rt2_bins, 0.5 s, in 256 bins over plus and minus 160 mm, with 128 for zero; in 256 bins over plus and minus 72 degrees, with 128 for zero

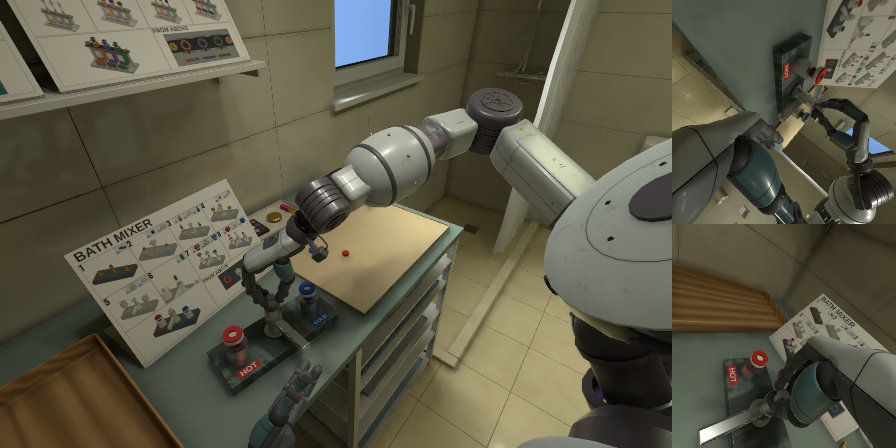R 707 87 953, 3 1 -100, 75 66 3, 13, tips 22 40 153, 34 73 154, 10 74 155. L 503 179 972, 7 -85 52, -45 44 78, 119, tips 21 14 152, 30 -130 154, 6 -130 154. Base. Camera 236 388 1504, 56 -61 -56, -75 -67 -1

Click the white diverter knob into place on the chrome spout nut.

0 128 128 121 128 128 128 255 128 128 128 128 128 128 128 128 128 128 128 128 128 128 128 0 128 128 128 128 128 128 128 128 128 128 128 128
